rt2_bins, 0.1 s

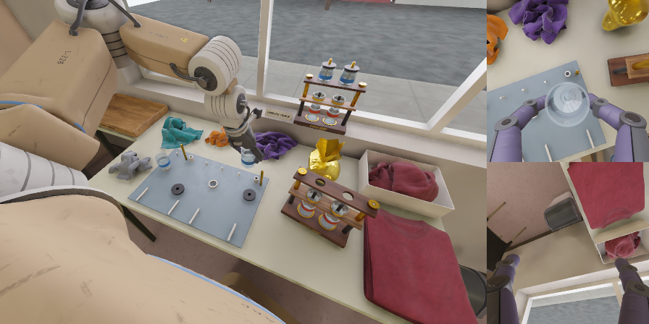R 460 -431 371, 40 -10 -91, 26 97 0, 126, tips 0 -74 146, 0 74 147. L 425 268 210, 34 -2 -94, -8 -100 -1, 43, tips 0 30 145, 0 -30 146. Base. Head 36 48. Camera 91 46 626, 54 39 -74, 59 -81 0

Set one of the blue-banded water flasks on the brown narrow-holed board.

0 128 128 128 128 128 128 0 128 128 128 128 128 128 132 112 137 128 128 116 198 128 128 128 128 128 128 128 128 128 128 128
